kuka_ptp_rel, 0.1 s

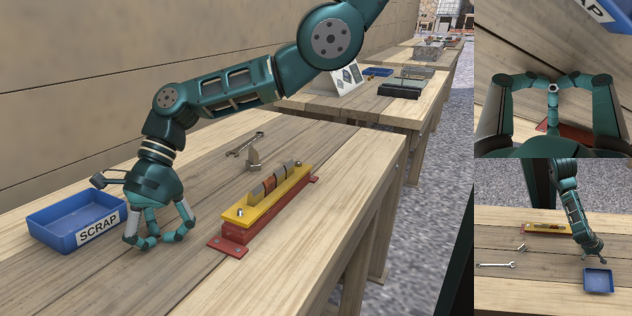R joints 0 24 47 43 -61 95, 514 66 -2, 0 0 -100, -39 -92 0, 15, tips 0 -16 136, 13 8 136, -14 8 136. Torso joints 811. Base. Camera 301 563 389, 13 -91 -40, -99 -15 1

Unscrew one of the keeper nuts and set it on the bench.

GRIP(18.3)
SET_thumb({thumb_x 0.0, thumb_y -1.9, thumb_z 0.2})
SET_index({index_x 1.8, index_y 0.9, index_z 0.2})
SET_middle({middle_x -1.5, middle_y 1.6, middle_z 0.4})
